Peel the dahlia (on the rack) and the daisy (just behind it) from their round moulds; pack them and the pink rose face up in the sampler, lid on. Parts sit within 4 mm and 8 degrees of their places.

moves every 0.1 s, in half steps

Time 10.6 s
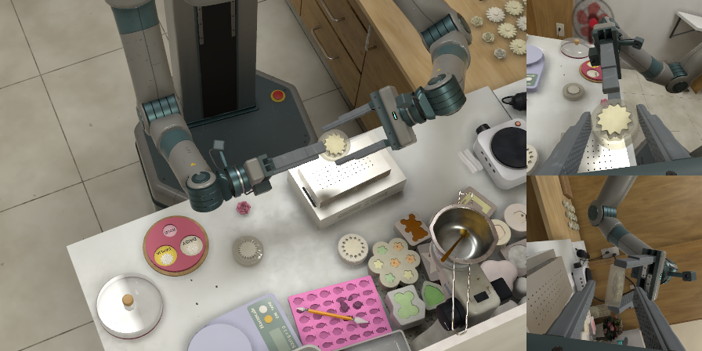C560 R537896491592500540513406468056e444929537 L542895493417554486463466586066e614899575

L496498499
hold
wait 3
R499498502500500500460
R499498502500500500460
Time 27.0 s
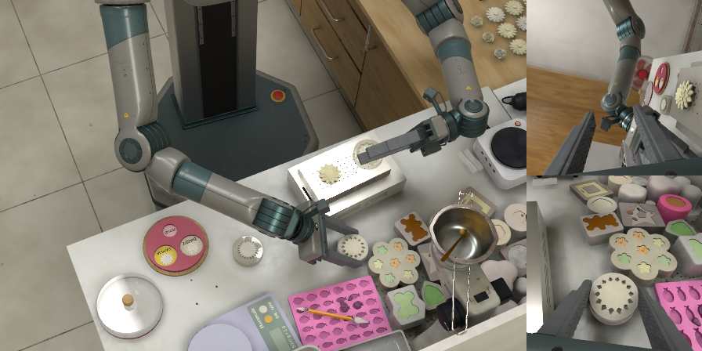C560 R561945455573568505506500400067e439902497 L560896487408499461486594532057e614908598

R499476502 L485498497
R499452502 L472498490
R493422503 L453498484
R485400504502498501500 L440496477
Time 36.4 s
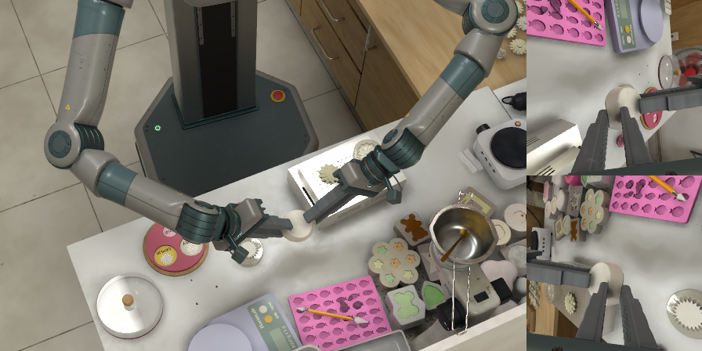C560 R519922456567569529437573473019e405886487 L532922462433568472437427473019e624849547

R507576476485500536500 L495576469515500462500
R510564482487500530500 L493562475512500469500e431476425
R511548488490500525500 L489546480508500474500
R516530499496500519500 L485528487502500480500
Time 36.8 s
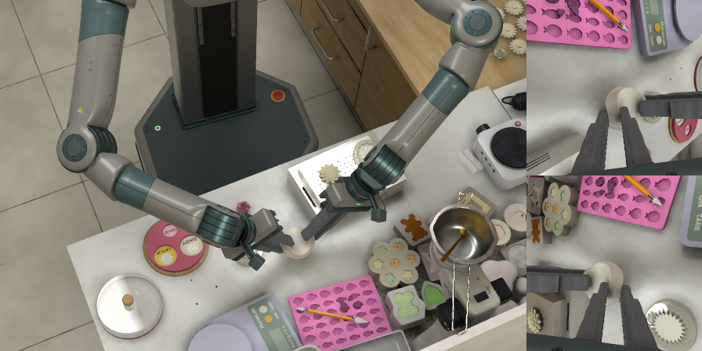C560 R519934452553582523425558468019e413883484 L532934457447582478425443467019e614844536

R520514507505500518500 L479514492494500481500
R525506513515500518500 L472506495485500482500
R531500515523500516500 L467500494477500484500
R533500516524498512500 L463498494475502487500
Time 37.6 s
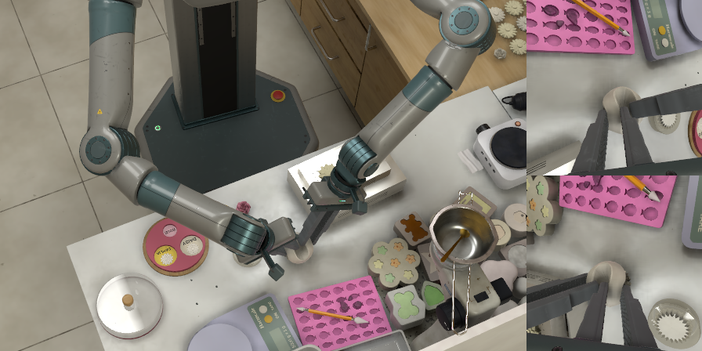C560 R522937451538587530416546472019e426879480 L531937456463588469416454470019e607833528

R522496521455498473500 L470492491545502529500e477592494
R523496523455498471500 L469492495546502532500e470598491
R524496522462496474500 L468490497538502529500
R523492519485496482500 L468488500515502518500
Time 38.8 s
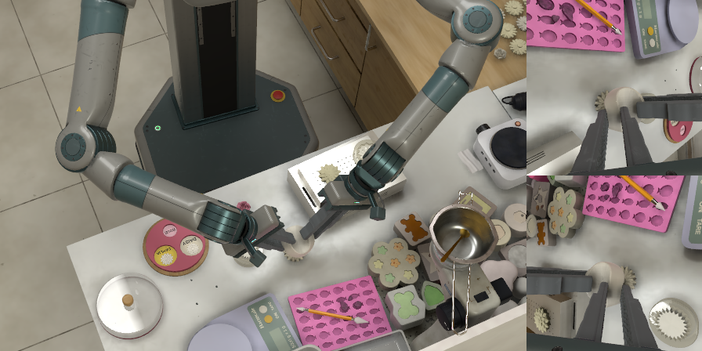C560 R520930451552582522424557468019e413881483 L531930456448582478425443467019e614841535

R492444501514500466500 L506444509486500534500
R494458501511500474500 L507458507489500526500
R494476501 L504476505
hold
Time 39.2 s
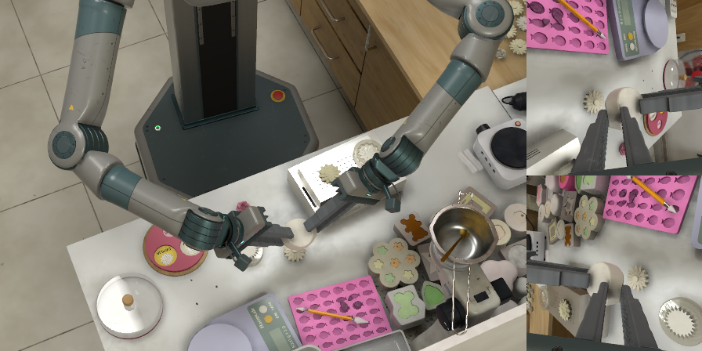C560 R519923451565571528435571472020e408883485 L533923457435571472435430472019e621847543

L500496503499500502500
hold
hold
R499498502 L500498503501500498540
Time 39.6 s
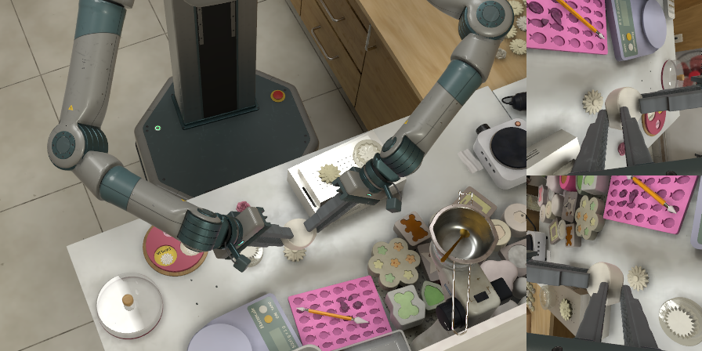C560 R519923451565570528435571472020e408883485 L533923457435570472436429472019e622848544

L500498503501500498540
L500498503501500498540
L499498502498500499519
hold
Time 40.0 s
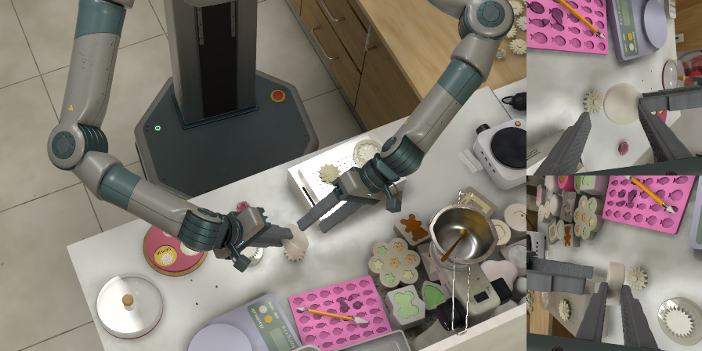C560 R519923451565571528435570472019e408883485 L533923457435571472435429472070e621848544

L499498502500500500500
L507490505
L521474512
R503498502493494495500 L541452522498502499500
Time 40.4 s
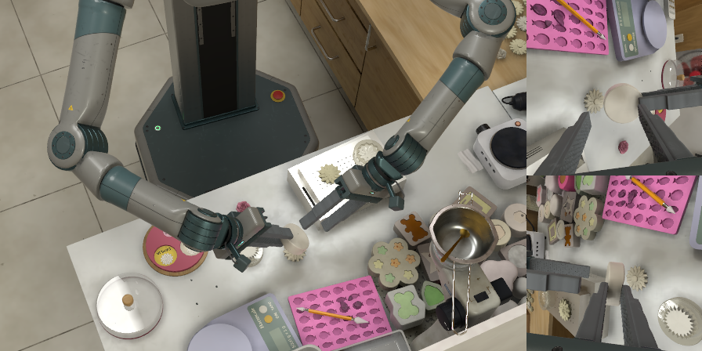C560 R519923451565571528435570472019e408883485 L535921458435571472435429472070e622847545

R512496504478480489500 L560430533494504498500
R521498505458460483500 L572420541485510494500
R533498506438442476500 L572422551472520490500
R540498506424428469500 L563432554460528487500
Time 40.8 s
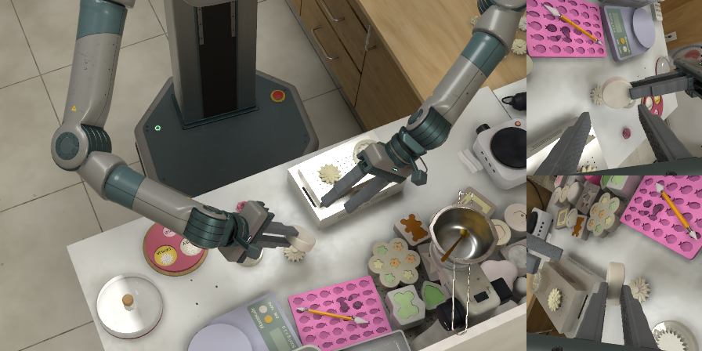C560 R523923452566571526454565440019e410884485 L547908465436570469431430484070e632841555

R543496505416422466500 L551446556450534484500e551490584
R543496505415420465500 L540456555444538483500
R543496505415420465500 L534462553441540480500
R544498504414420466500 L531466553441542480500
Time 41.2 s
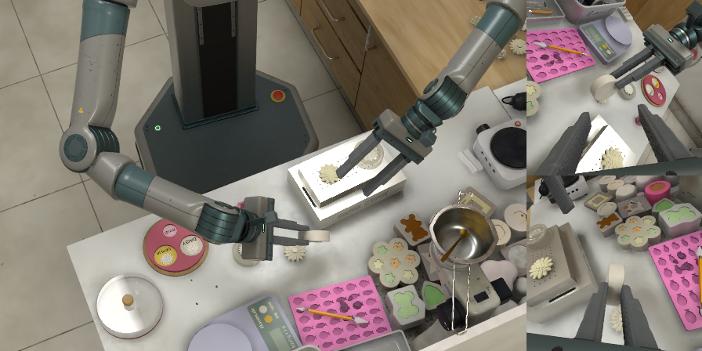C560 R530923452568569523497534406019e414886485 L553901473436566461424437518070e640839571

R545502505411420467500 L528466554441542480500
R547506506410422468500 L528466554441542480500
R545510505410424468500 L528466554439542482500
R545514505409426470500 L527466556439542482500
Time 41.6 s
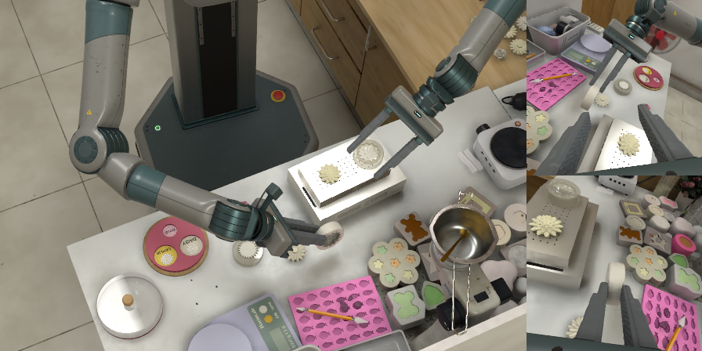C560 R539924453572567520548473416019e418888486 L559895483432558455429464560070e645843586

R547516503407426469500 L527466556439540482500
R545516505407428469500 L524468553442538481500
R545516505407428469500 L521472544452532486500
R540524506415434472500 L513480531465524488500
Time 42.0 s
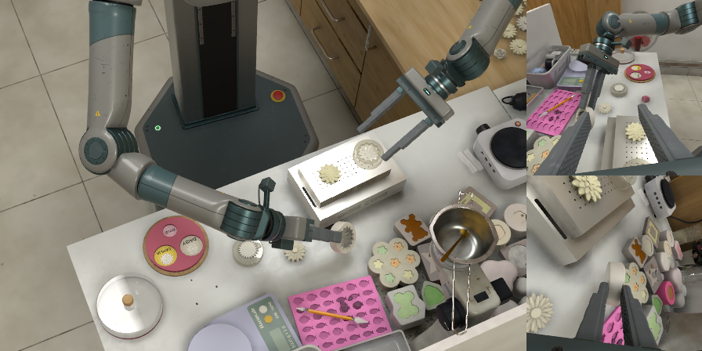C560 R547927454576562516564429470019e423891487 L564890492428550452442494581070e647846600

R529540503430446475500 L506488516480514493500
R519554504449462482500 L500494507
R509558501468478487500
R502554501481488492500
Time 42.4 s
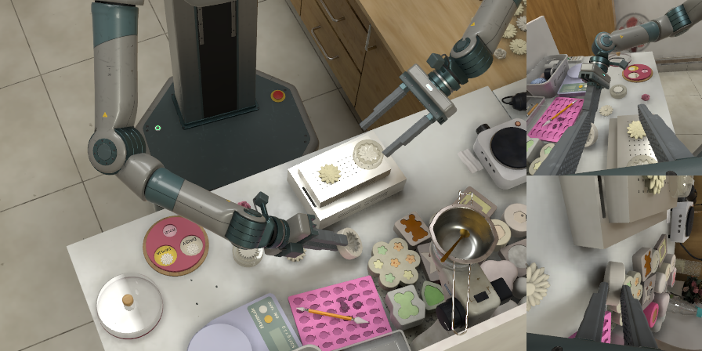C560 R551937454579559516558419506019e426896491 L565889493427549452445500584070e648847603

R499542502489492495500
R499532502
R499518502497498498500
hold
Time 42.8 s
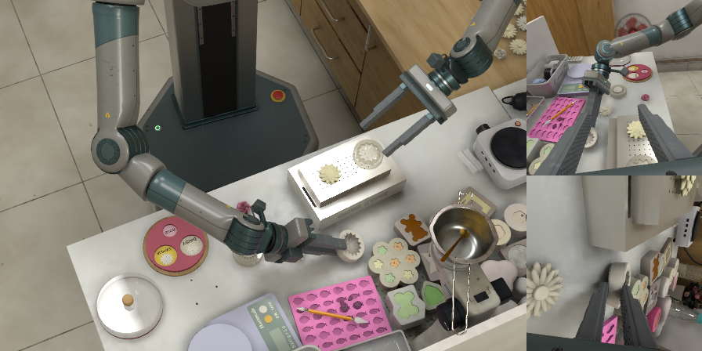C560 R551942454581557516556418511019e427898493 L565889493427549452445500584070e648847603

hold
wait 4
R499500502 L496498499
hold
hold
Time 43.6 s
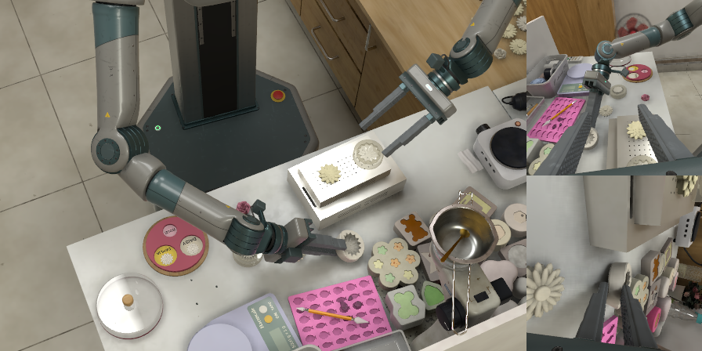C560 R551942454581557516556418511019e427899493 L564889493427549452445500584070e648847603

hold
R499500502499500502515
hold
R499498502
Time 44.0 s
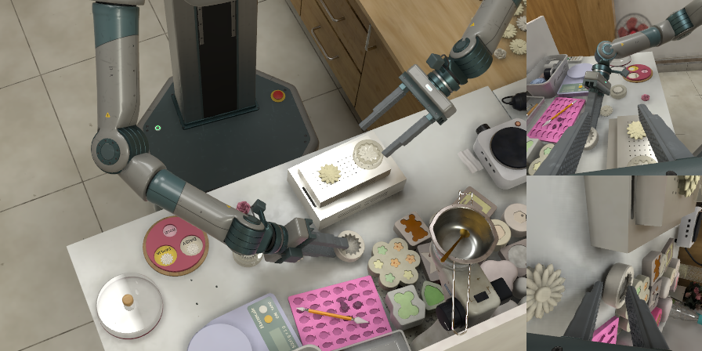C560 R551942454580558516556418511034e427899493 L564889493427549452445500584070e648847603

R499496502500500500500
R497496500
R490494500
R481492496
R466480496
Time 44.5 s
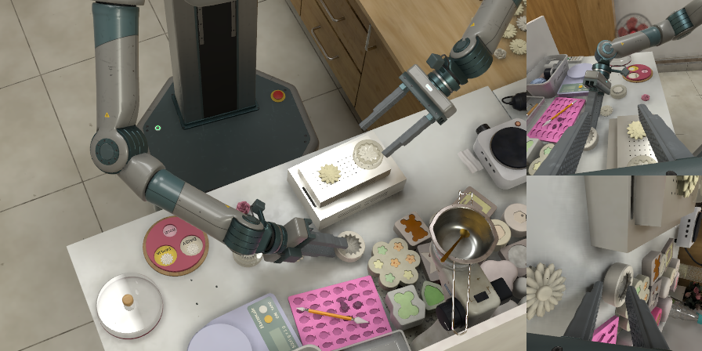C560 R550942454580558516557418511034e426898493 L564889493427549452445500584070e648847603

R456464493
R453440494503502500500
R455418498506504499500e456478489
R465406512518516498500
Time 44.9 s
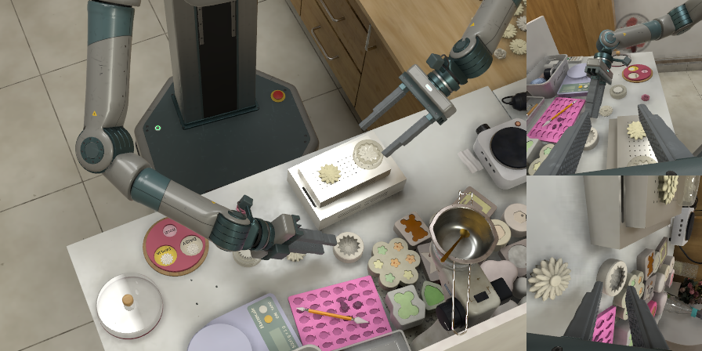C560 R543933453580557515557418509034e418896491 L564889493427549452445500584070e648847603

R473406528536532498500
R485418543551546497500
R492430553561556496500
R497442559564560496500e473542542
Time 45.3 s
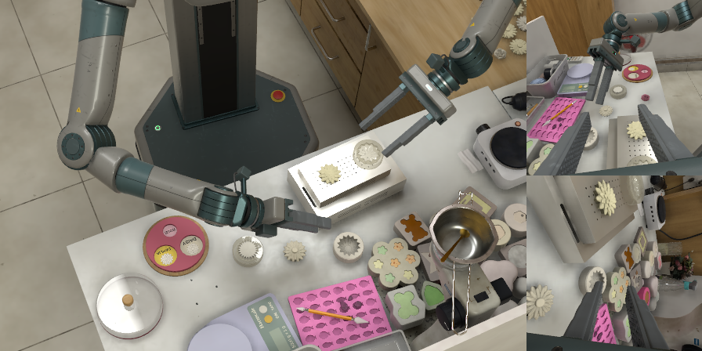C560 R539919458584554510554420475034e409895493 L564889493427549452445500584070e648847603

R498450562567562496500e488556552
R501460569569562495500e497564559
R500470573569564495500e505564562
R500484580569566495500e514572574
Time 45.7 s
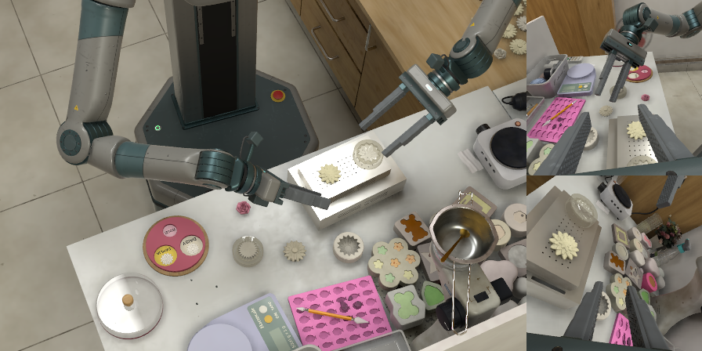C560 R539912470586551498535439429034e407905502 L564889493427549452445500584070e648847603

R498496587571566496500e528582588
R496506593571566496500
R496510593571566496500
R496512585564560496500e554568597
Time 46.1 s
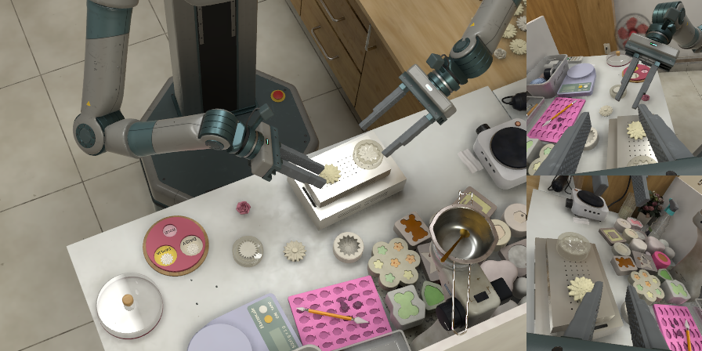C560 R539912483585552488505470405034e413919519 L564889493427549452445500584070e648847603

R497510571553550498500e549552581
R497508547536534498500e536532552
R497504525e522516528
hold
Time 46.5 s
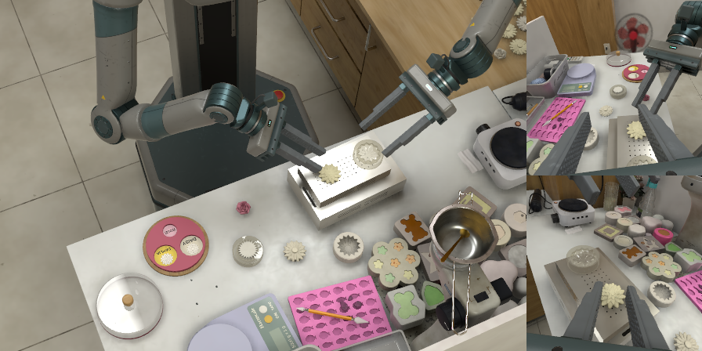C560 R539914495581556480476500403034e419926530 L564889493427549452445500584070e648847603

hold
hold
R504502501500500500539 L498498503
R510508500
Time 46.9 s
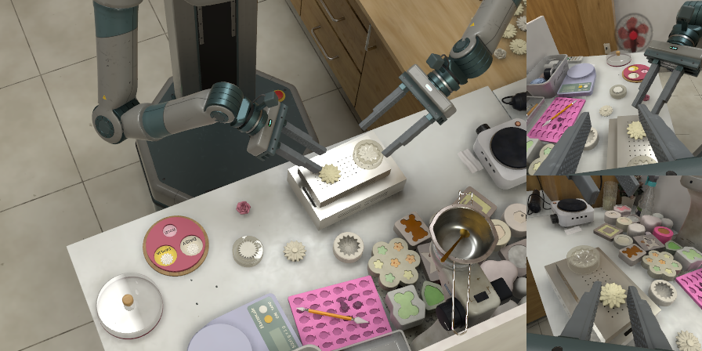C560 R539914495581556480476500403054e420927530 L564889493427549452445500584070e648847603

R520516497
R523522494
R526524494
R523526494
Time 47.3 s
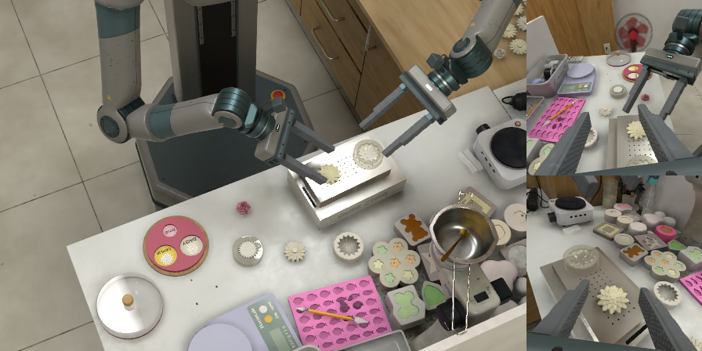C560 R544918494580556480476500403073e422927531 L565889493427549452445500584070e648847603

R518528495
R514530498
R508526499
R506520499
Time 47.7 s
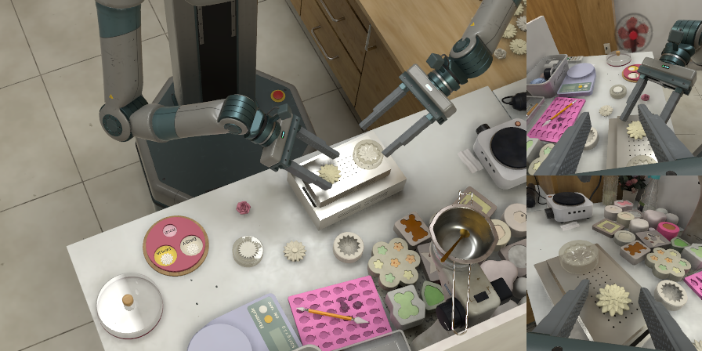C560 R546923493581556480476500403073e424928533 L564889493427549452445500584070e648847603

hold
R500504500
hold
hold
hold
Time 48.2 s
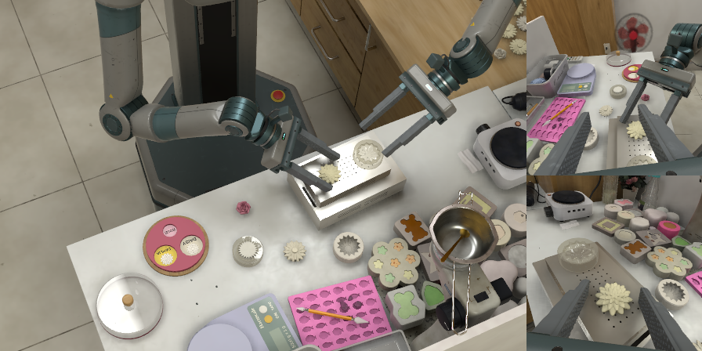C560 R547925493581556480476500403073e423928534 L564889493427549452445500584070e648847603

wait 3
R497496500
hold
hold
R497498500
hold
hold
R497498500500500500477
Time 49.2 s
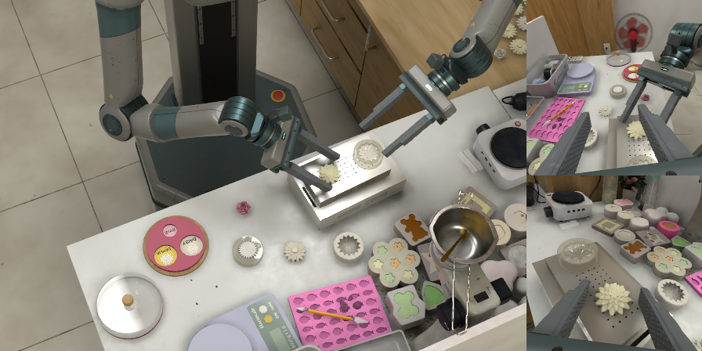C560 R547924493581556480476500403069e423928534 L564889493427549452445500584070e648847603

hold
hold
hold
R499490502500500500496
R497474500
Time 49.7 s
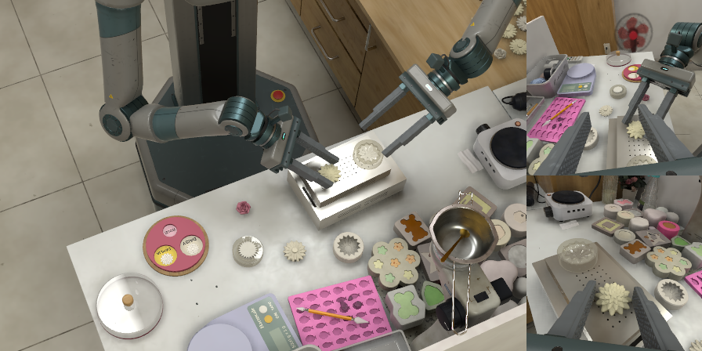C560 R547924493580556480476500403054e424928533 L564889493427549452445500584070e648847603

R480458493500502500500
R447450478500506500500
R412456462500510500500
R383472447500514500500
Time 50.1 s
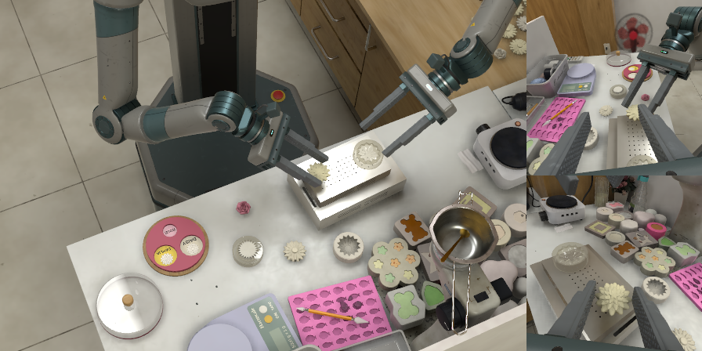C560 R537916488579556477472500404054e420926530 L565889493427549452445500584070e648847603

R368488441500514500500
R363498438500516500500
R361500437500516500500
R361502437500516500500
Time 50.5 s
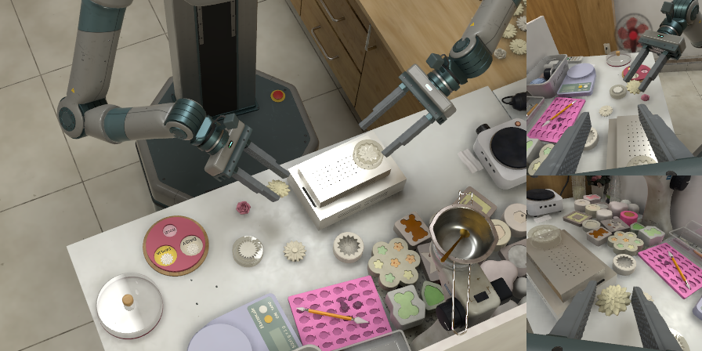C560 R514916477577556470463501407050e400923530 L564889493427549452445500584070e648847603

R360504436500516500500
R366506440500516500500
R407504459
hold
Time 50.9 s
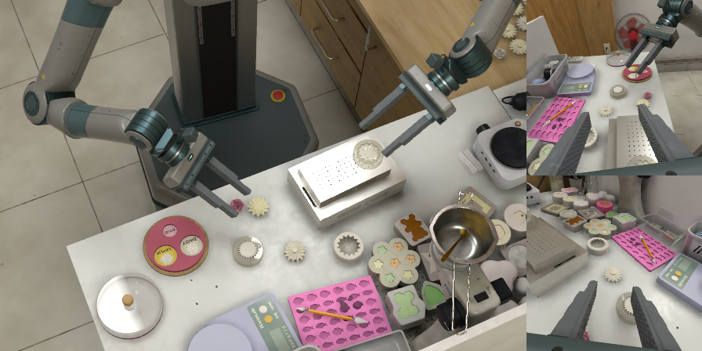C560 R494917468575556464456501410050e381916534 L564889493427549452445500584070e648847603

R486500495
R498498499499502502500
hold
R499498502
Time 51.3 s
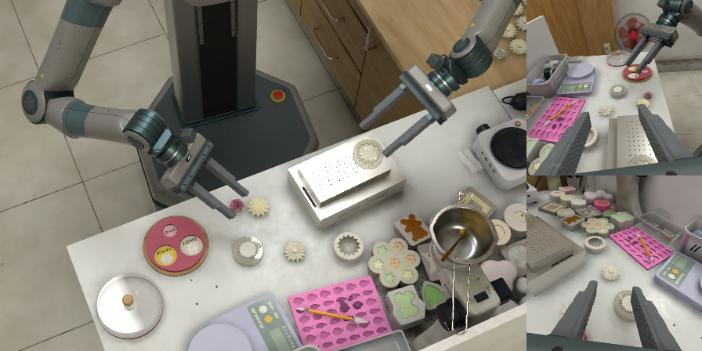C560 R493917467574557463455500411050e380916534 L564889493427549452445500584070e648847603

hold
R501500506500496500523
R506502516500486500500
R512508528500476500500
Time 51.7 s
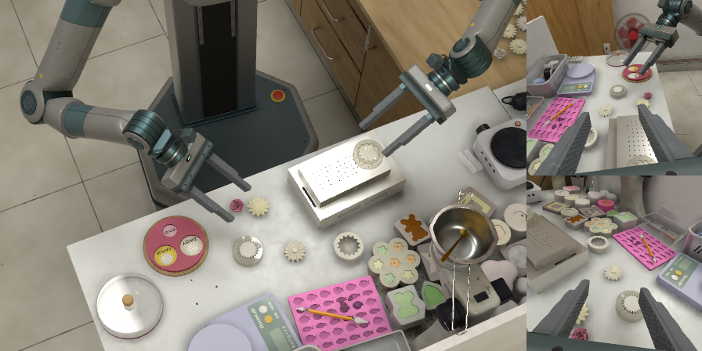C560 R494917469575557467459500409073e379915534 L564889493427549452445500584070e648847603

R519514543498462499500
R524522553500452497500
R523530558500448497500
R521540557501450498500
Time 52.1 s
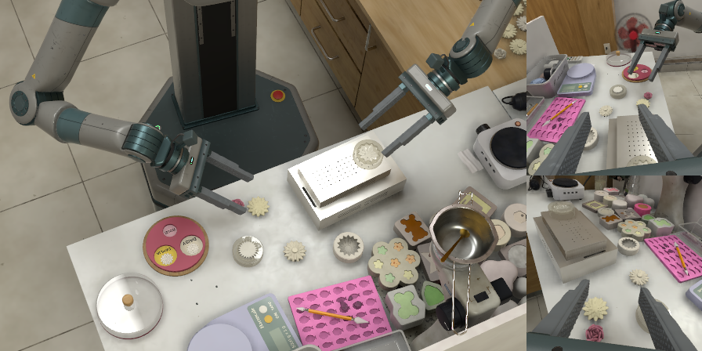C560 R498922477582556488485500401073e375911530 L564889493427549452445500584070e648847603

R516552543500462500500
R509558529500476500500
R504554515500488500500
R500540507
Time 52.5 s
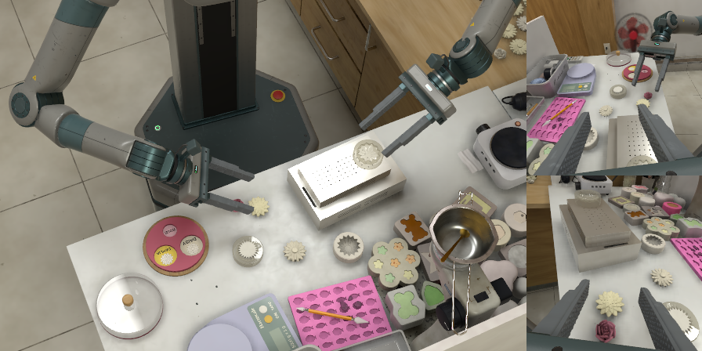C560 R500931482583556500500500400073e375910529 L564889493427549452445500584070e648847603

R498522503
hold
R499502502
hold
hold
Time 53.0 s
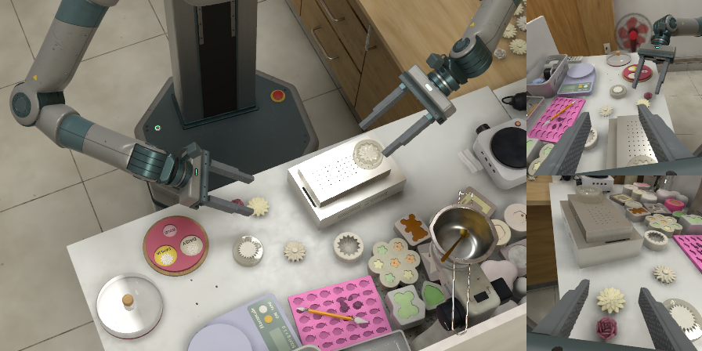C560 R500934482583556500500500400073e375911530 L564889493427549452445500584070e648847603

hold
R506510502
R516522501
R525534503500498500500
R528542502
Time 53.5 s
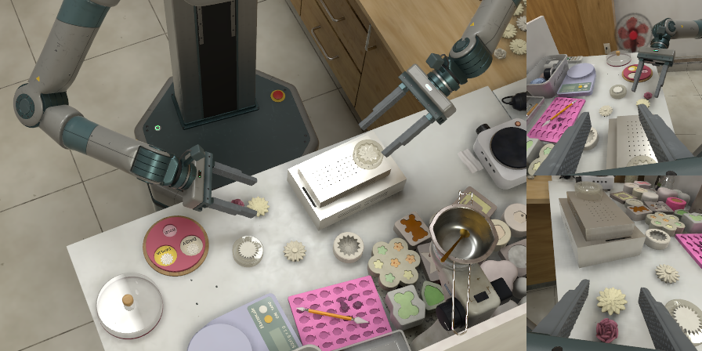C560 R502937482583556500500500400073e378912530 L564889493427549452445500584070e648847603

R522542501
R516538501
R509528501
R504520501
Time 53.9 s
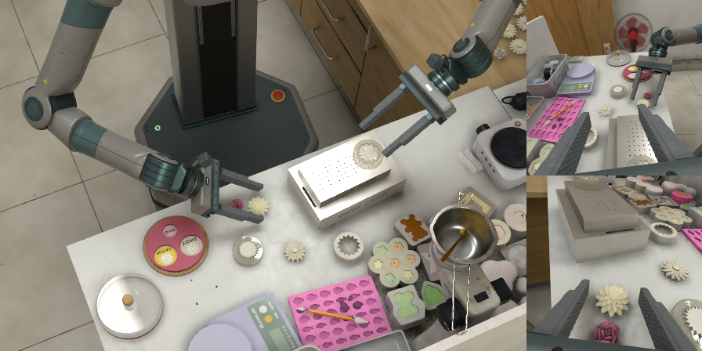C560 R506944482583556501501500400073e381915531 L564889493427549452445500584070e648847603

R502510501
hold
hold
hold
R499498502500500500476
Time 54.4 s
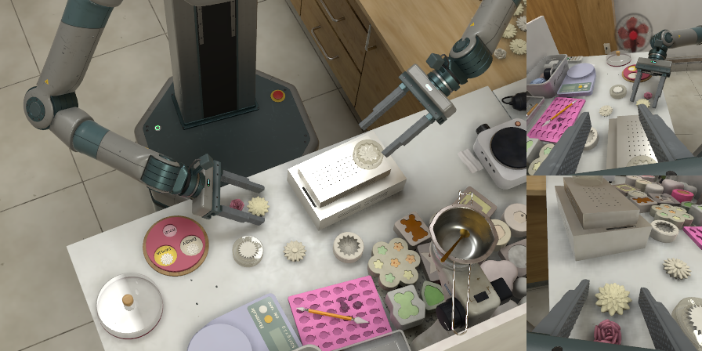C560 R506945482583556501501500400073e382916532 L564889493427549452445500584070e648847603

hold
hold
hold
R497496500
R497482500498500499495
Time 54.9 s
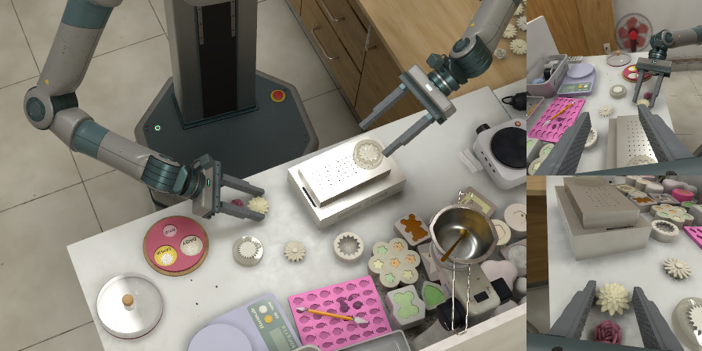C560 R506945482583556501501500400054e382916531 L564889493427549452445500584070e648847603

R497464500
R499442502
R494428498500502500500
R473426483501510498500
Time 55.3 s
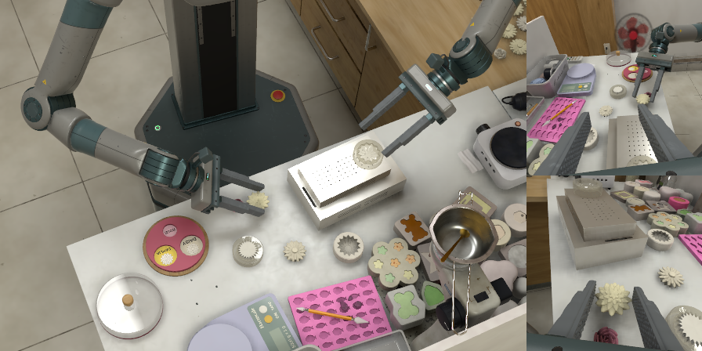C560 R506937482583556500500500400054e381914529 L564889493427549452445500584070e648847603

R444434465501518498500
R411456445501530498500e441474522
R389472432500538500500e431474539
R378480424500542500500
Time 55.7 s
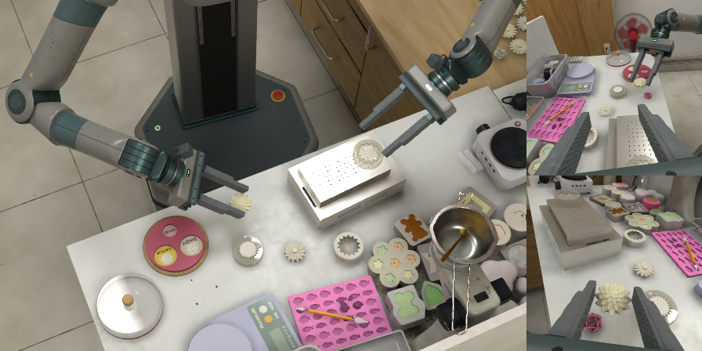C560 R493928474582556488485500401054e371909532 L564889493427549452445500584070e648847603

R373480420500544500500
R373476420500544500500
R371474422498544499500
R373474423497544500500
